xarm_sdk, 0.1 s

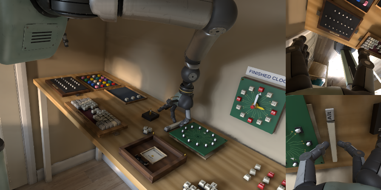R 527 -397 848, 3 5 -100, 35 94 6, 20, tips 0 -20 145, 23 102 129, 0 18 147, -23 103 129. L 477 320 1082, 0 0 -100, 0 -100 0, 126, tips 0 76 145, 23 -74 147, 0 -74 147, -23 -74 147. Base. Camera -318 -627 1317, 82 41 -39, 49 -86 12
right.set_servo_cartesian([526.8, -397.4, 847.5, 176.8, 0.5, 159.5])
right.set_gripper_position(132)
right.move_thumb(0.0, -19.7, 144.7)
right.move_index(23.0, 102.2, 129.0)
right.move_middle(0.0, 17.6, 146.7)
right.move_ring(-23.0, 102.6, 128.9)
left.set_servo_cartesian([476.6, 320.0, 1082.3, -180.0, 0.1, 0.0])
left.set_gripper_position(850)
left.move_thumb(0.0, 75.7, 144.9)
left.move_index(23.0, -74.1, 146.5)
left.move_middle(0.0, -74.1, 146.5)
left.move_ring(-23.0, -74.1, 146.5)
base.move(0.0, 0.0, 0.0)

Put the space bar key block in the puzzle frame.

right.set_servo_cartesian([526.2, -397.3, 845.3, 176.8, 0.6, 159.6])
right.set_gripper_position(130)
right.move_thumb(0.0, -19.8, 144.7)
right.move_index(23.0, 102.3, 128.9)
right.move_middle(0.0, 16.8, 146.7)
right.move_ring(-23.0, 102.5, 128.6)
left.set_servo_cartesian([476.4, 320.0, 1082.4, -180.0, 0.2, 0.0])
base.move(0.1, 0.0, 0.0)
